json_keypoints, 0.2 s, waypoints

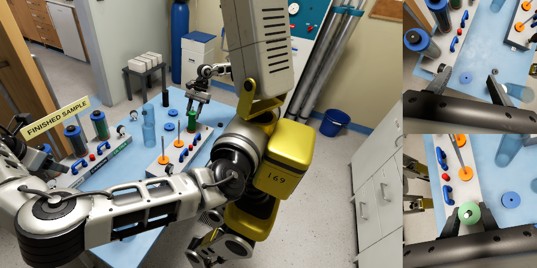R 356 -206 137, -1 47 -88, 100 2 0, 38. L 511 341 224, 8 -46 -88, -98 -17 0, 72. Base. Camera -17 498 717, 31 -69 -66, -88 -47 8
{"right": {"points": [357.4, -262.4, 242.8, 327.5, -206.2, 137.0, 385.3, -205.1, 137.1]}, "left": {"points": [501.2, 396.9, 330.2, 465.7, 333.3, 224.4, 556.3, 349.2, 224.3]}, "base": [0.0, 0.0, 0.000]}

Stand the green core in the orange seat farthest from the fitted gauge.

{"right": {"points": [357.8, -262.3, 241.9, 322.6, -206.2, 136.2, 390.4, -204.9, 136.1]}, "left": {"points": [501.4, 396.7, 329.9, 465.8, 333.1, 224.1, 556.4, 349.0, 224.0]}, "base": [-0.1, 0.0, 0.000]}
